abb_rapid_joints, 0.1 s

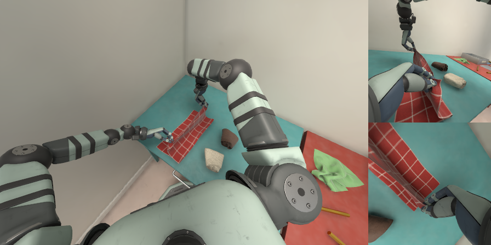R joints 105 14 29 54 62 -47 -81, 517 -301 920, -66 -36 -66, 57 33 -75, 0, tips 13 35 105, 19 43 106, 3 41 105, -11 38 103. L joints 84 29 54 92 -8 -40 -45, 370 -38 922, -75 -49 -44, -51 86 -7, 0, tips 15 -42 104, 17 -54 105, 3 -43 107, -10 -43 102. Torso joints 772. Base. Head -20 58. Camera 121 -24 1490, 49 -18 -85, -34 -94 0
T_ROB_R: MoveAbsJ [105.1,14.1,28.8,53.6,61.7,-46.6,-81.3], vmax, fine, tool0;
T_ROB_R: g_MoveTo 0.0;
T_ROB_R: Set_thumb [13.4,34.9,104.6];
T_ROB_R: Set_index [18.7,42.5,105.6];
T_ROB_R: Set_middle [3.3,40.6,105.3];
T_ROB_R: Set_ring [-10.6,38.4,102.6];
T_ROB_L: MoveAbsJ [84.2,29.5,54.4,92.1,-8.0,-39.9,-45.5], vmax, fine, tool0;
T_ROB_L: g_MoveTo 0.0;
T_ROB_L: Set_thumb [15.2,-42.5,103.7];
T_ROB_L: Set_index [17.4,-54.5,105.0];
T_ROB_L: Set_middle [3.5,-42.8,107.0];
T_ROB_L: Set_ring [-10.3,-42.6,101.6];
Set_torso [771.6];
Set_base [0.0,0.0,0.0];
Set_head [-20.0,58.0];

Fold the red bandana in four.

T_ROB_R: MoveAbsJ [108.1,18.9,32.1,60.8,62.0,-41.4,-80.2], vmax, fine, tool0;
T_ROB_R: Set_thumb [15.0,53.3,96.8];
T_ROB_R: Set_index [16.2,29.1,99.5];
T_ROB_R: Set_middle [3.8,35.2,102.8];
T_ROB_R: Set_ring [-10.6,39.0,102.5];
T_ROB_L: MoveAbsJ [86.3,29.2,53.7,95.5,-7.0,-36.7,-46.1], vmax, fine, tool0;
T_ROB_L: g_MoveTo 0.2;
T_ROB_L: Set_thumb [14.5,-55.0,97.2];
T_ROB_L: Set_index [17.5,-47.2,103.2];
T_ROB_L: Set_middle [4.1,-34.3,102.8];
T_ROB_L: Set_ring [-10.4,-42.6,101.6];
Set_base [0.0,-0.1,0.0];
Set_head [-20.1,58.0];
